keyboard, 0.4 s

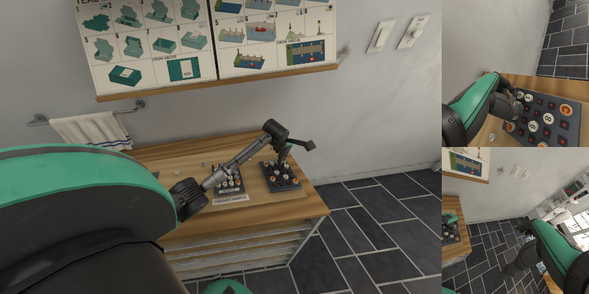R 337 3 170, 0 100 0, 68 0 74, 96, tips 15 -12 123, 21 106 124, 4 106 125, -13 107 122, -28 104 102. L 213 479 448, -3 100 -4, -64 -5 -77, 10, tips 15 -28 124, 15 -63 124, 7 -43 74, -10 -40 66, -21 -39 59. Base. Head 43 34. Camera 1284, -6 65 76, 100 10 0

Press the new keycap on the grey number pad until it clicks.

L> a13 r22 w3 i1 l1 z4 index 0 -2 1
